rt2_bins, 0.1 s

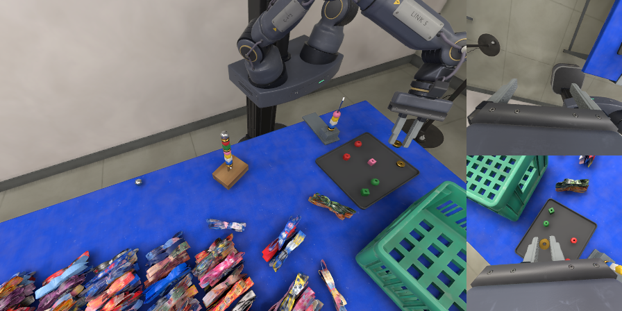R 588 -92 132, 29 -41 -87, -83 -56 -1, 22. L 406 400 323, 0 0 -100, 0 -100 0, 110. Base. Camera 698 -641 607, -54 25 -80, 51 86 -8

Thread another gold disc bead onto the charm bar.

0 119 126 134 128 129 115 212 128 128 128 128 128 128 0 128 128 128
